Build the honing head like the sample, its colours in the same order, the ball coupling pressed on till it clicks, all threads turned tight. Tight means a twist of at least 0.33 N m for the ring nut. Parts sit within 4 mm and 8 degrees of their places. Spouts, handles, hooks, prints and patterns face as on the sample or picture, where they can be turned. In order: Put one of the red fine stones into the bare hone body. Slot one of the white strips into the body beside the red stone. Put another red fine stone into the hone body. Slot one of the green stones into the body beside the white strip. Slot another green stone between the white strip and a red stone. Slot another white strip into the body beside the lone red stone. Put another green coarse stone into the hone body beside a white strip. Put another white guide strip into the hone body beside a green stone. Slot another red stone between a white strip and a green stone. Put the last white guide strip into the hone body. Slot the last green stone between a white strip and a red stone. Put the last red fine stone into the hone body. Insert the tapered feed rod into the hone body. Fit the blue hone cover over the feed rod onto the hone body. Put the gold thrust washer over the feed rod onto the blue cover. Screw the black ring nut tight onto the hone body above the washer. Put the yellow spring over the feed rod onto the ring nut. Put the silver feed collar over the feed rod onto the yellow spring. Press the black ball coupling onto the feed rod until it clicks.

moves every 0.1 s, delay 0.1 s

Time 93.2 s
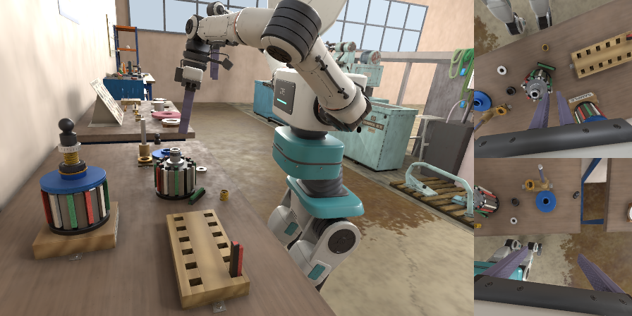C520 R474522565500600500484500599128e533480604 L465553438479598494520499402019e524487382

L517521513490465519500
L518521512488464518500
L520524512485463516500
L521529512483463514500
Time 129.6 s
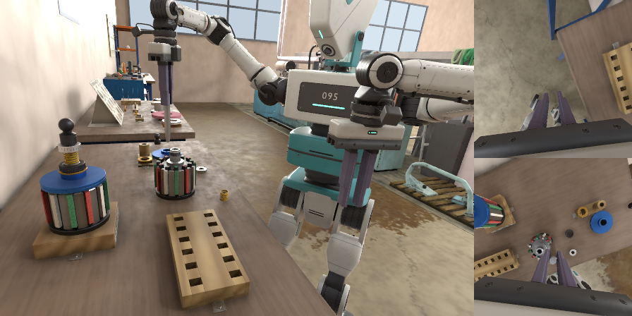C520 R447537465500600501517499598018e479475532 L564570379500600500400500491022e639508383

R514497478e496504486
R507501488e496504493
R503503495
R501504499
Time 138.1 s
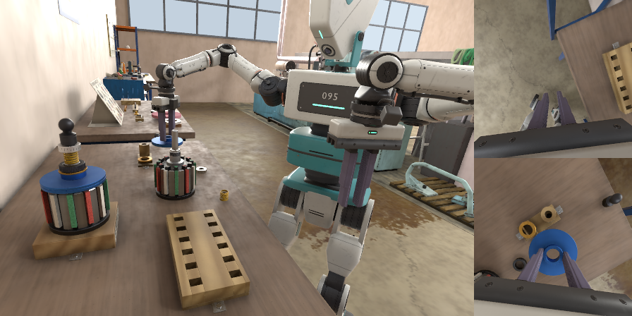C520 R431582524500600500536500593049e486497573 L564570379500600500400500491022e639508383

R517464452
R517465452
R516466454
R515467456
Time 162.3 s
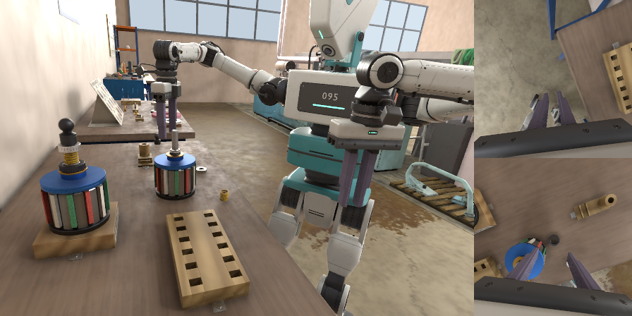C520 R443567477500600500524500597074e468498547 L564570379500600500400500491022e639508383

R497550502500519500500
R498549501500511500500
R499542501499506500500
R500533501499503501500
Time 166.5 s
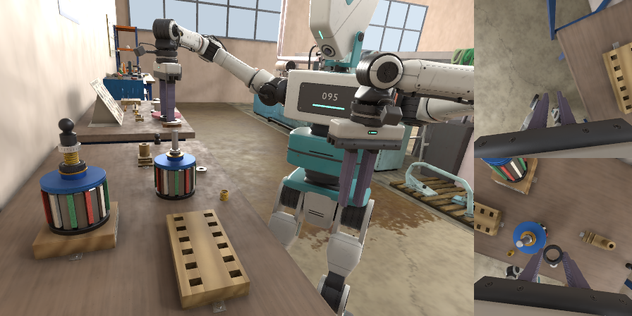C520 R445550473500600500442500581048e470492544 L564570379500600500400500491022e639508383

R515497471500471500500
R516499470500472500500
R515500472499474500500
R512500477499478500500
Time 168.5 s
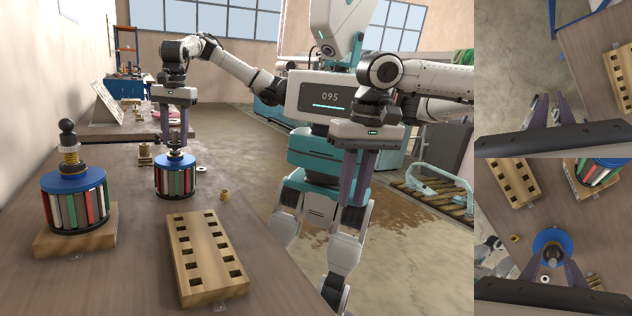C520 R455568453500600500404500526048e467491527 L564570379500600500400500491022e639508383

R500509500
R500506500
R500504501
hold
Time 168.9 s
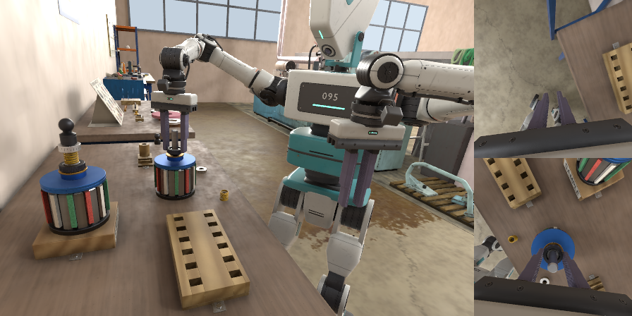C520 R455571453500600500404500526049e466492527 L564570379500600500400500491022e639508383

hold
R500501501500510500500
R500501501500521500500
R500500501501536500500
R500500501501549500500
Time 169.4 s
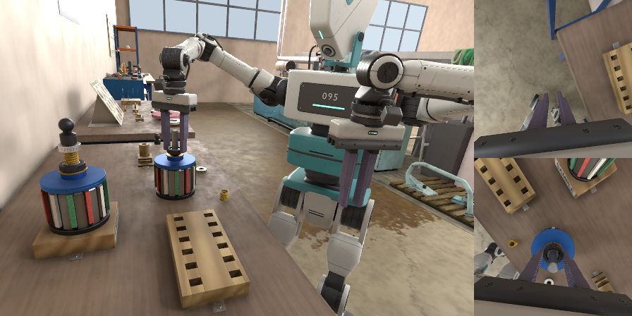C520 R455571453500600499409500541048e466492527 L564570379500600500400500491022e639508383

R500500501500556500500
R500500501500558500500
R500500501500558500500
R500500501500558500500
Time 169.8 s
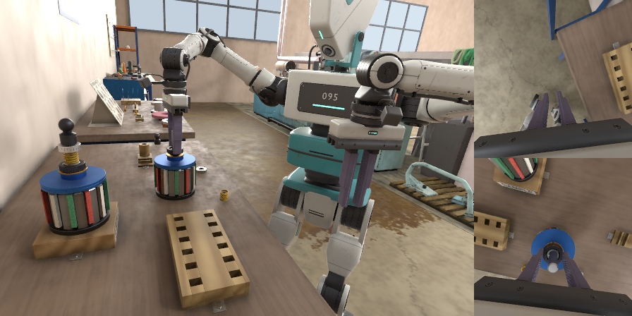C520 R455571453500600500467500594048e469487525 L564570379500600500400500491022e639508383

R500500501500558499500
R500500501500558499500e507490495
R500500501500558500500e502496498
R500500501500558500500e499501500
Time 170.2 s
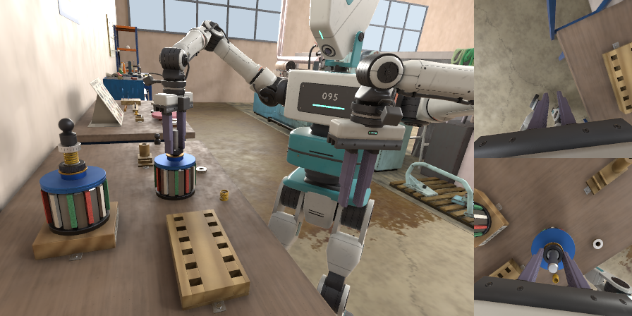C520 R455571453500600500552500585048e472482523 L564570379500600500400500491022e639508383

R500500501500558500500e501499499
R499500501500558500500e500500499
R500500501500558500500e499501500
R500500501500558500500e500500499
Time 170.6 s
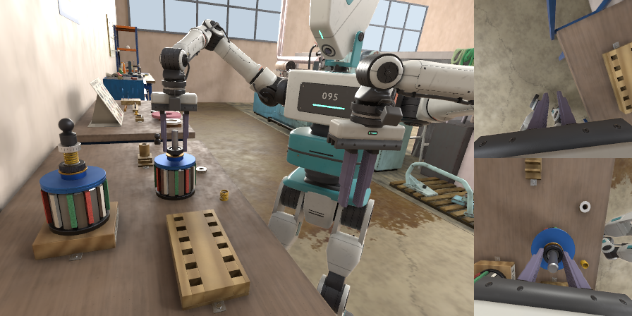C520 R455571452500600500599500514048e472482523 L564570379500600500400500491022e639508383

R500500501500557500500e500501499
R500500501500557499500e500501500
R500500501500558499500e500500500
R500500501500558500500e499500500
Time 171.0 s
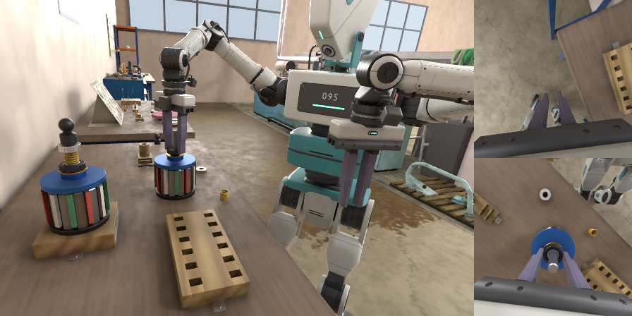C520 R455571453500600500574500432048e473482522 L564570379500600500400500491022e639508383

R500500501500558500500e500500500
R500500501500558500500e499501501
R500500501500558500500e498503502
R500500501500558500500e501499500
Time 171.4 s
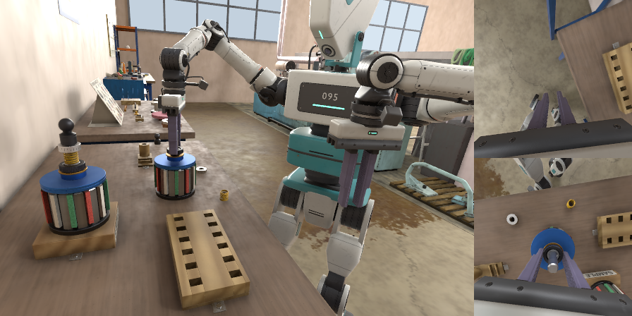C520 R455571453500600500494500400048e472482522 L564570379500600500400500491022e639508383

R500500501500558500500e501499500
R500500501500557500500
R500500501500554500500e507491496
R500500501500548500513
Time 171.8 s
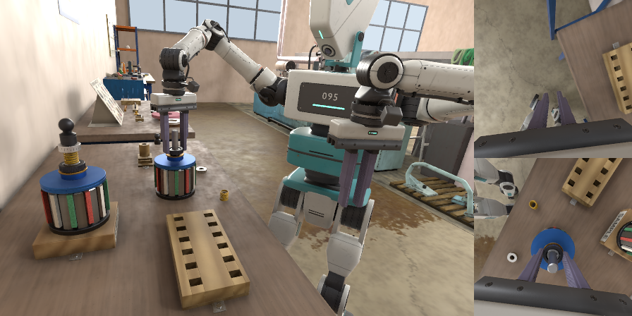C520 R455571453500600500419500441048e473480522 L564570379500600500400500491022e639508383

R500500501500534500500
R500500501500519500500
R500500501500508500500
hold
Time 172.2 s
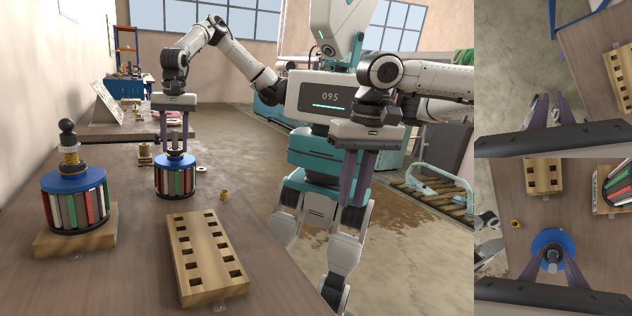C520 R455571453500600500400500490050e476477520 L564570379500600500400500491022e639508383

hold
hold
hold
hold
R500500500500491500500
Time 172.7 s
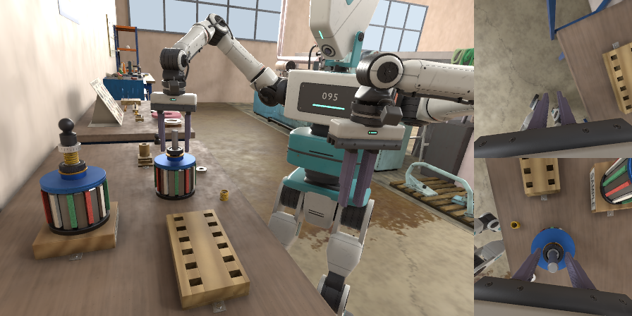C520 R455571453500600500400500492061e476477520 L564570379500600500400500491022e639508383

R500500500500479500500
R499500500500464500500
R499500500500451500500
R500500500500444500500e488516508
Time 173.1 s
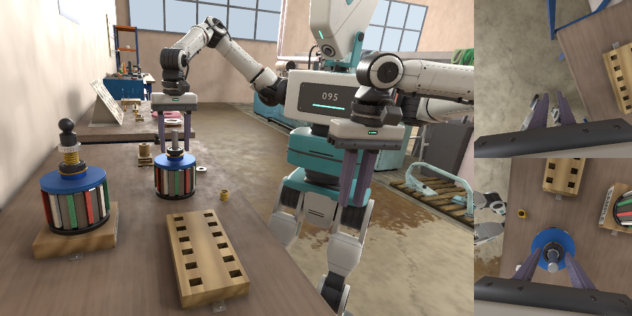C520 R455571453500600500412500452061e474479521 L564570379500600500400500491022e639508383

R500500500500442500500
R500501500500442500500
R500500500500443500500
R500500500500443500500
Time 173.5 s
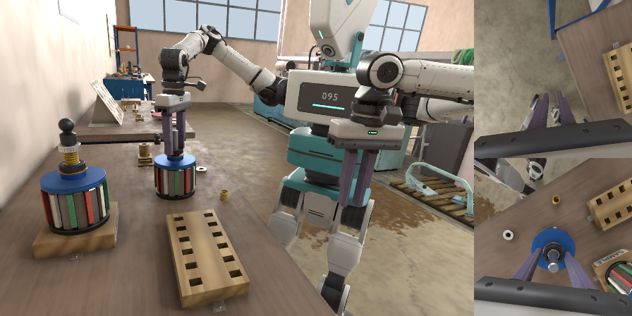C520 R455571453500600500481500402061e470485524 L564570379500600500400500491022e639508383

R500500500499442500500e492513505
R500500500500442500500
R500500500500442500500
R500500499500442500500e495511503
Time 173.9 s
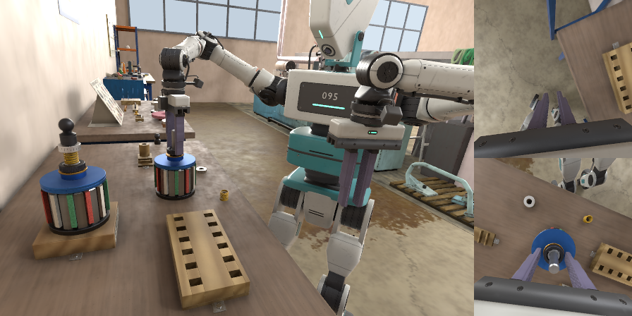C520 R455571453500600500564500423061e467490526 L564570379500600500400500491022e639508383

R500501500500443500500
R500500500500443500500
R500500500500442500500
R500500500500442500500e495511502
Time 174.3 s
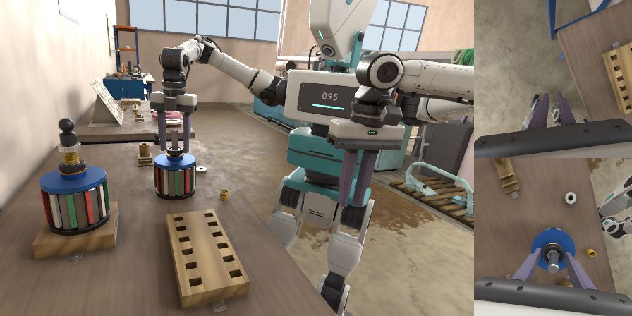C520 R455571453500600500600500500061e465494527 L564570379500600500400500491022e639508383

R500500500500442500500
R500500501500442499500
R500500500500442500500
R500500500500443500500
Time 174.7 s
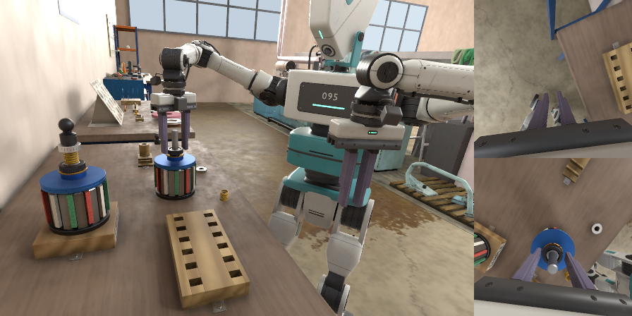C520 R455571453500600500563500578061e463498528 L564570379500600500400500491022e639508383

R500500500500443500500e497507500
R500500500500442500500
R500501500500442500500
R500500500500442500500
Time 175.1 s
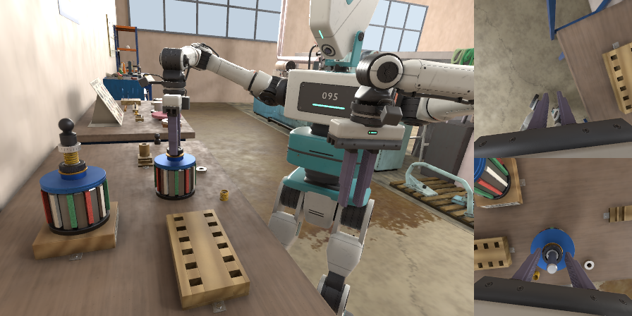C520 R455571453500600500480500598061e462500528 L564570379500600500400500491022e639508383

R500500500501443500500e498506499
R500500500500446500500
R500500500500452500460
R500500500500467501460
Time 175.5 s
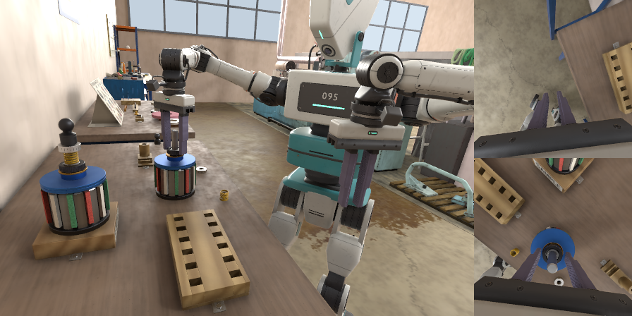C520 R455571453500600500414500551061e462503528 L564570379500600500400500491022e639508383

R500500500500481501460
R500500500500492500500
R500500500500498500460
R499500500500500500490
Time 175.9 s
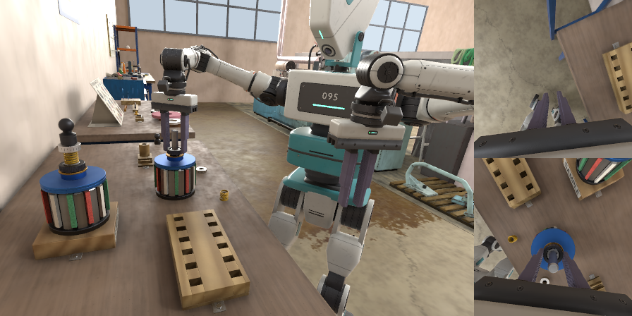C520 R455571453500600500404500527048e462503528 L564570379500600500400500491022e639508383

R499500500500500500490
R499500500500501500490
hold
R499500500500500500500
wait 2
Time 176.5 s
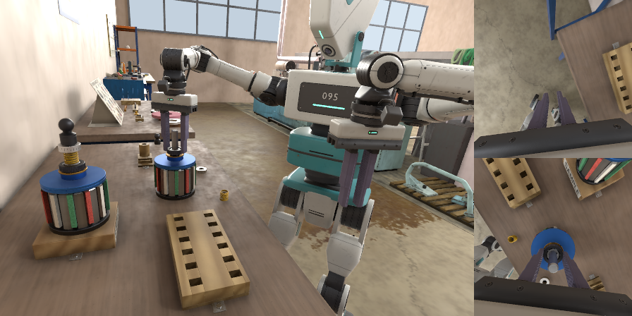C520 R455571453500600500404500527048e462503528 L564570379500600500400500491022e639508383

R499500500500510500500
R499500500500522500500
R499500500500537500500e500500500
R499500500500550500500
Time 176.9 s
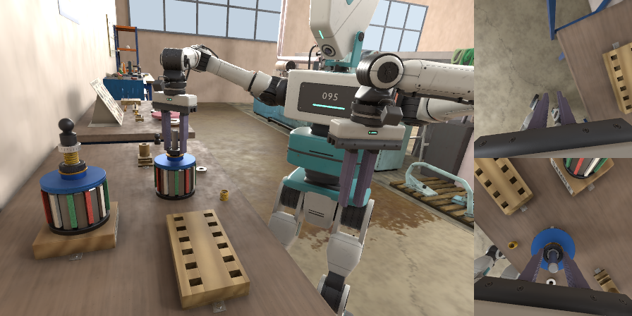C520 R455571453500600500412500548048e462502528 L564570379500600500400500491022e639508383

R499500500500556500500
R499500500500558500500
R499500501500559500500e501497500
R498500501500559500500
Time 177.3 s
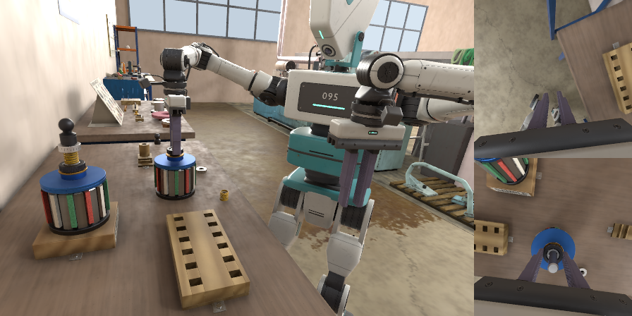C520 R455571453500600500477500597048e463500527 L564570379500600500400500491022e639508383

R498500501500559500500
R498500501500559500500e502496500
R498500501500559500500
R499500502500559500500
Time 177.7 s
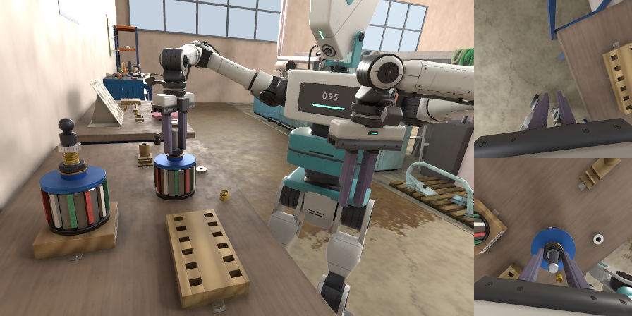C520 R455572452500600500561500580048e463499527 L565570379500600500400500491022e639508383

R499500502500559500500
R499500502500559500500e502495500
R499500502500559500500
R499500502501559500500
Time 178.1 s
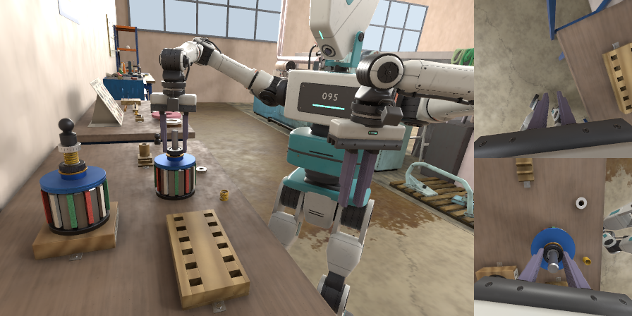C520 R455572452500600499600500503048e464496527 L564570379500600500400500491022e639508383

R500500502501558500500e504492499
R500500502501558500500
R500500502501559500500
R500500502500559500500e505490498
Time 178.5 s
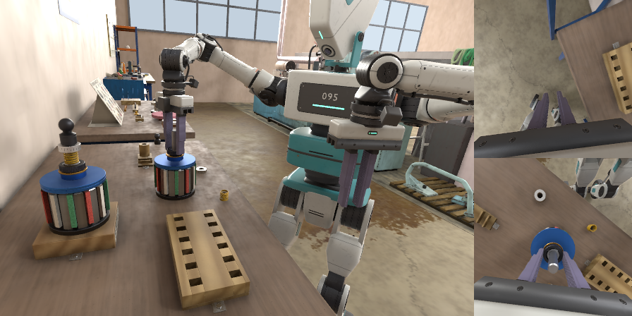C520 R455572452500600500566500425048e466492526 L564570379500600500400500491022e639508383

R500500502500559500500
R501500502500559500500
R501500502500559500500e506489497
R501500501500559499500
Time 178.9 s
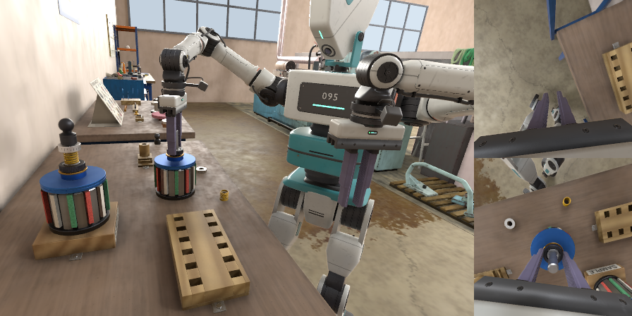C520 R455572453499600500484500401048e469487525 L564570379500600500400500491022e639508383

R501500501500558499500
R501500501500557500500
R500500501500554500500e510488494
R500500500500548500514
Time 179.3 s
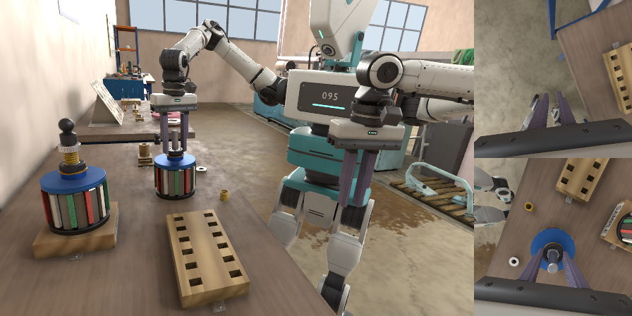C520 R455572453500600500414500449048e472481522 L564570379500600500400500491022e639508383

R500500500500534500500
R500499500500519500500
R500499500500508500500
hold
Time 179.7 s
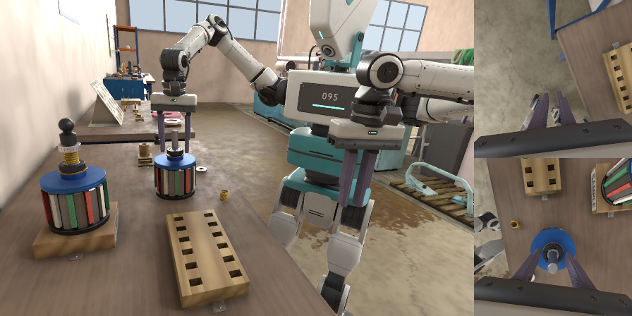C520 R455572453500600500400500491062e476478520 L564570379500600500400500491022e639508383

hold
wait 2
R500500500500491500500
R500500500500479500500
R500501500500463500500
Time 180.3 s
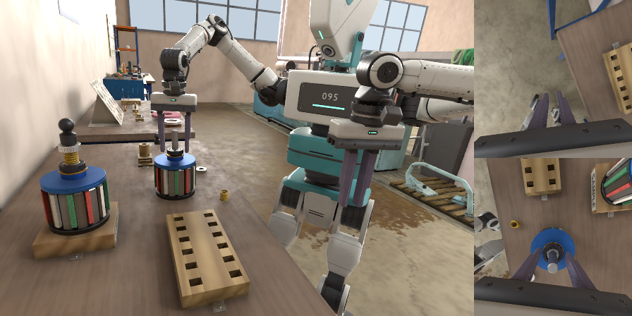C520 R455572453500600500402500482062e475478521 L564570379500600500400500491022e639508383

R500500500500450500500e488515507
R500500500501445500500
R500500500500443500500
R500500500500442500500
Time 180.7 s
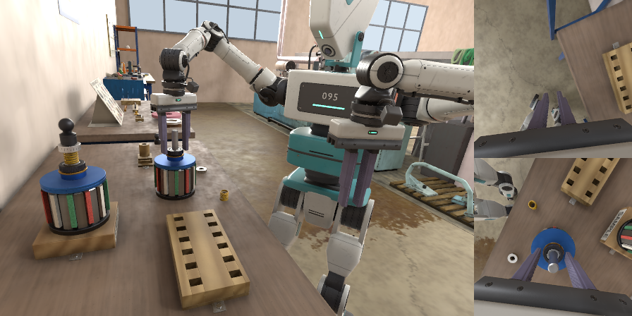C520 R455572453500600500432500427062e471483523 L564570379500600500400500491022e639508383

R500500500500442500500e491514505
R500500500500443500500
R500501500500443500500
R500500500500442500500
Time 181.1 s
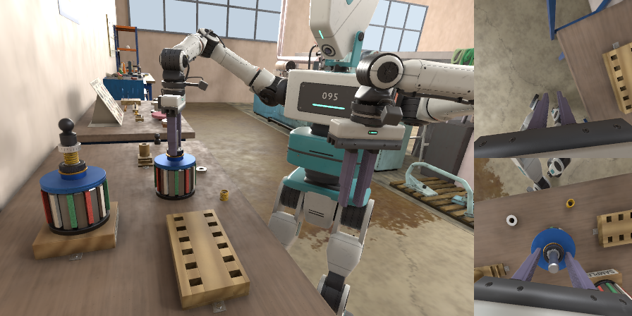C520 R455572453500600500514500401062e468489525 L564570379500600500400500491022e639508383

R500500500500442500500e494512503
R500500500500442500500
R500501500500442500500
R500500499500443500500
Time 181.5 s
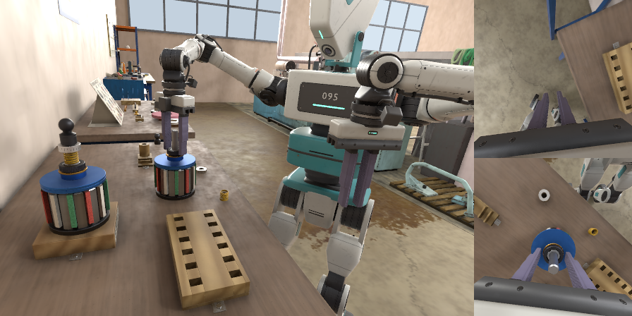C520 R455572453500600500585500448062e465493526 L564570379500600500400500491022e639508383

R501500500500443500500e496509502
R500500500500442500500
R500500500500442500500
R500499500500442500500
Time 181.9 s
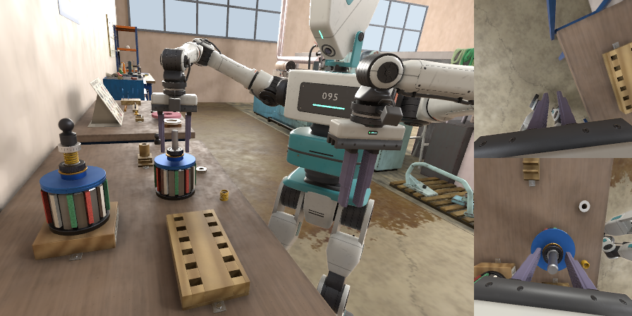C520 R455572453499600500594501533062e464497527 L564570379500600500400500491022e639508383

R500500500501442500500e497508500
R500500500501442500500
R500500500500443500500
R500500500500443500500
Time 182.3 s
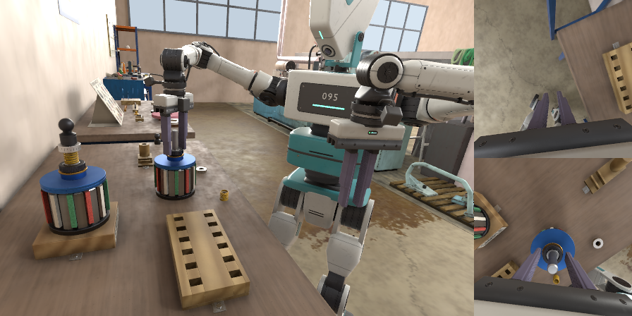C520 R455572453500600500534500594062e463499527 L564570379500600500400500491022e639508383

R500500500500442500500e497507500
R500500500500442500500
R500501501501443500500
R500500500501446500500
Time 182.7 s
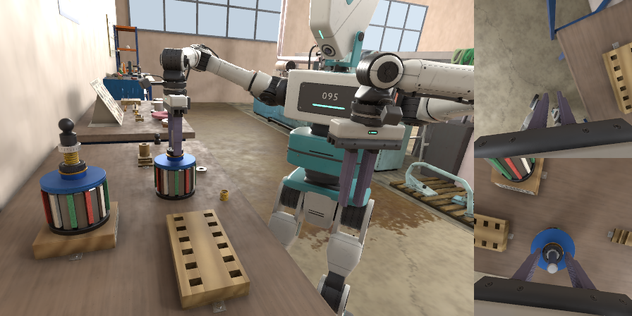C520 R455572453500600500449500586062e462502528 L564570379500600500400500491022e639508383

R500500499500452500485e498506500
R500500500500467500500
R500500501500481500500
R500500500500492500500
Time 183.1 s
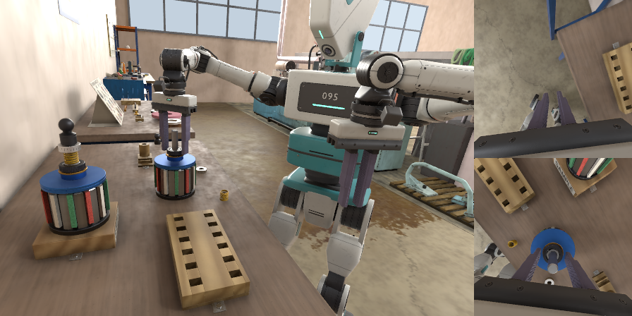C520 R455572453500600500406500534062e461504528 L564570379500600500400500491022e639508383

R500500500500498500500
R499500500
hold
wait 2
R499500500500509500500
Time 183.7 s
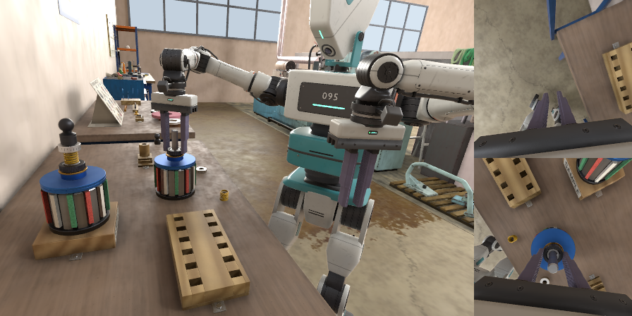C520 R455572453500600500404500527049e461504528 L564570379500600500400500491022e639508383

R499500500500520500500
R499500500500534500500
R499500500500547500500
R499500500500554500500e501497500
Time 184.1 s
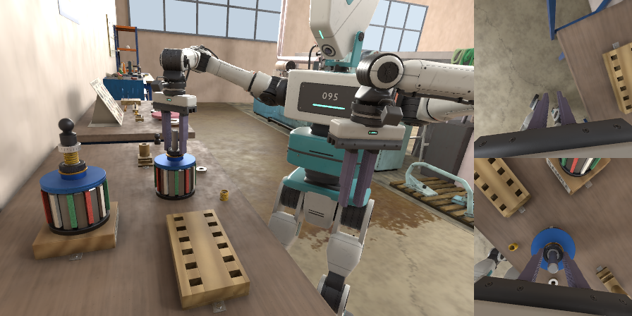C520 R455572453500600500415500553049e462503528 L564570379500600500400500491022e639508383

R499500500500556500500
R498500500500557500500
R498500501500557500500e502495500
R498500501500557501500
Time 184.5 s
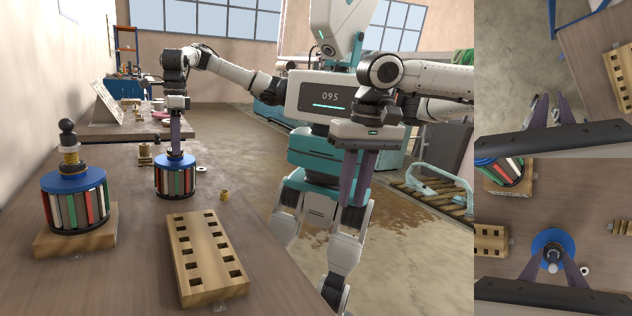C520 R455572453500600500482500598049e462500527 L564570379500600500400500491022e639508383

R498500501500556501500e501497500
R498500501500556500500
R498500502500557500500
R499500502501557500500
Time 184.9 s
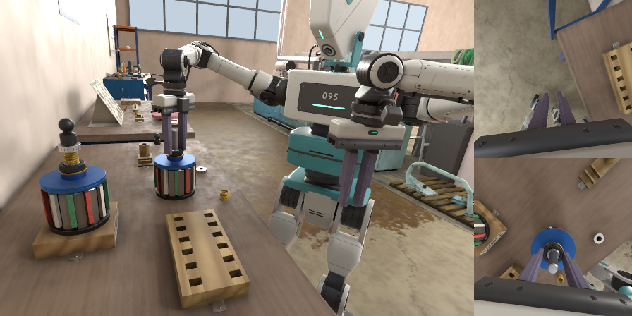C520 R455572452500600499570500572049e463498527 L564570379500600500400500491022e639508383

R499500502501556500500e502495499
R499500502501556500500
R499500502501557500500
R499500502501557500500
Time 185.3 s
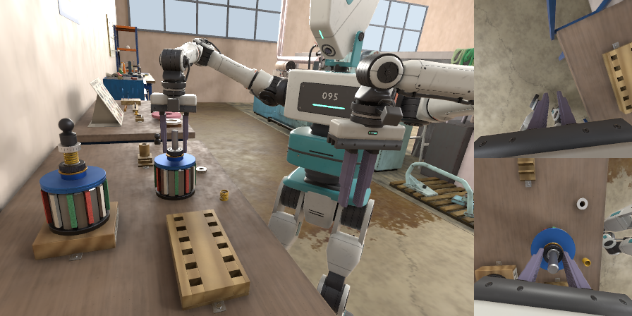C520 R455572452500600500600500506049e464496527 L564570379500600500400500491022e639508383

R500500502500556500500e503494499
R500500502500556500500
R500500502501557500500
R500500502501557500500
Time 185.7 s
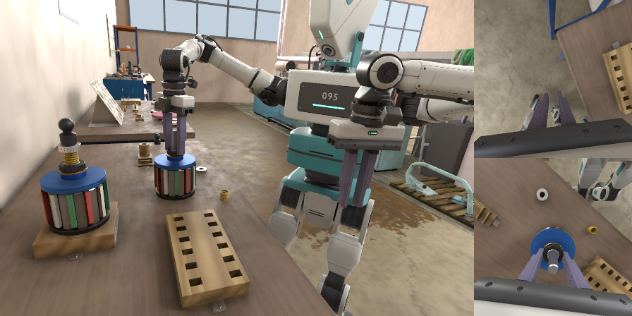C520 R455572452500600499570499429049e466492527 L564570379500600500400500491022e639508383

R500500502500556500500e505492498
R500500501500556500500
R500500501500556500500
R500500501501556500500e506489495
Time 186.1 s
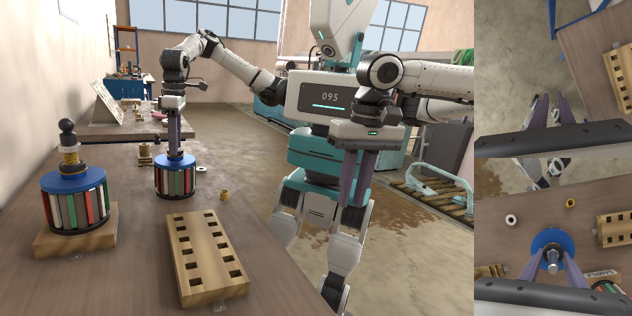C520 R455572453500600499493499400049e468488525 L564570379500600500400500491022e639508383

R500500501500556499500
R500500501500551500500
R500500501501544500500
R500500501501531500500
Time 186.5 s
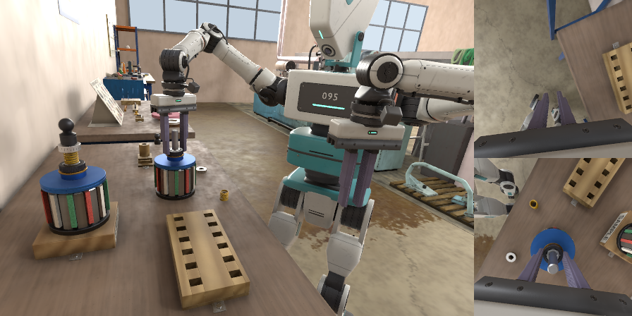C520 R455572453500600500417500444049e472482522 L564570379500600500400500491022e639508383

R500500501500518500490
R500500501500508500490
R500500500500502500490
hold
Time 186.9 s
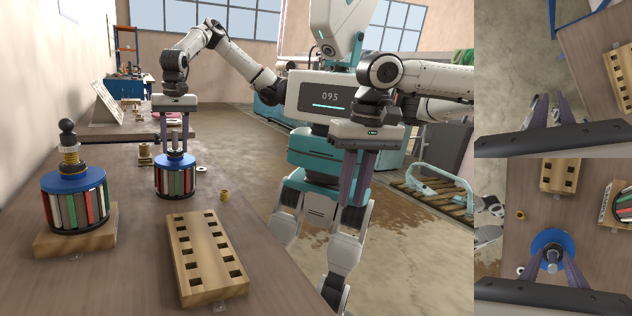C520 R455572453500600500406500466049e473480522 L564570379500600500400500491022e639508383

R500500500500501500500
R500500500500505500500
R500501500500510500500
R500502500500514500500
